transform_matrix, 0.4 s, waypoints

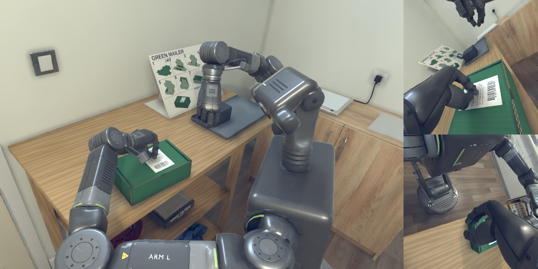R 339 -196 1062, 12 -24 -96, -41 87 -26, 14, tips 15 32 124, 24 61 125, 6 61 126, -10 41 66, -22 39 59. L 483 -56 949, -4 -37 -93, 11 92 -37, 0, tips 14 -47 119, 24 -43 123, 9 -52 125, -10 -42 58, -22 -41 53. Base. Camera 94 546 1531, 29 -78 -56, -91 -40 9
right matrix: -0.906 -0.407 0.117 0.339 -0.423 0.875 -0.237 -0.196 -0.006 -0.264 -0.965 1.062; gripper: 0.014; thumb: 0.015 0.032 0.124; index: 0.024 0.061 0.125; middle: 0.006 0.061 0.126; ring: -0.010 0.041 0.066; little: -0.022 0.039 0.059
left matrix: -0.993 0.109 -0.040 0.483 0.116 0.922 -0.371 -0.056 -0.004 -0.373 -0.928 0.949; gripper: 0.000; thumb: 0.014 -0.047 0.119; index: 0.024 -0.043 0.123; middle: 0.009 -0.052 0.125; ring: -0.010 -0.042 0.058; little: -0.022 -0.041 0.053
base: 0.000 0.000 0.000

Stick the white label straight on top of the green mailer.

right matrix: -0.906 -0.407 0.117 0.340 -0.423 0.875 -0.236 -0.196 -0.006 -0.263 -0.965 1.061; index: 0.024 0.062 0.125; ring: -0.010 0.040 0.066; little: -0.021 0.039 0.060
left matrix: -0.993 0.109 -0.052 0.469 0.121 0.925 -0.360 -0.050 0.009 -0.363 -0.932 0.952; thumb: 0.013 -0.041 0.120; index: 0.025 -0.049 0.125; middle: 0.004 -0.050 0.126; ring: -0.010 -0.044 0.056; little: -0.022 -0.042 0.050
